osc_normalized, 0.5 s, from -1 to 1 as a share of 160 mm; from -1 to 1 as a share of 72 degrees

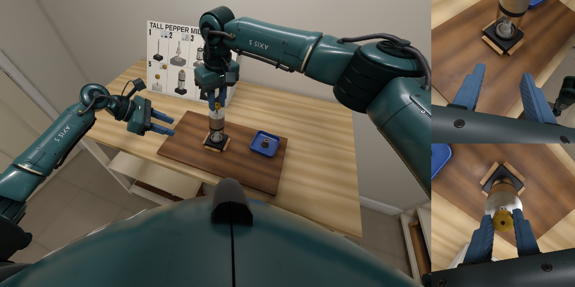R 533 28 203, -2 0 -100, -58 82 1, 24. L 492 175 139, 19 -74 -65, -97 -26 0, 44. Base. Head 4 52. Camera 104 5 563, 61 4 -79, 6 -100 0

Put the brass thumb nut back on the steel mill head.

[-0.001, 0.005, -0.076, 0.000, 0.000, 0.000, 1.00, 0.000, 0.000, 0.000, 0.000, 0.000, 0.000, 0.20, 0.000, 0.000, 0.000, 0.000, 0.000]
